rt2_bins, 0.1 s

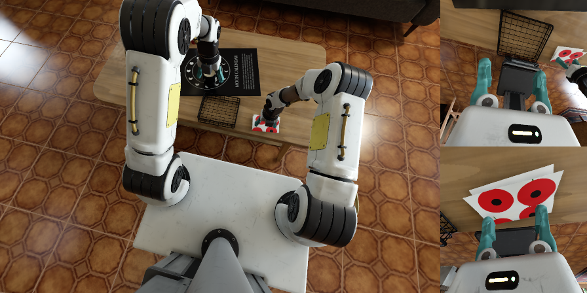R 461 -87 31, 0 0 -100, 14 -99 0, 69. L 493 175 240, 0 0 -100, 0 -100 0, 72. Camera -2 13 848, 35 9 -93, 24 -97 0

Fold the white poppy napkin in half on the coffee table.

0 123 134 127 128 128 128 122 128 128 128 128 128 128 0
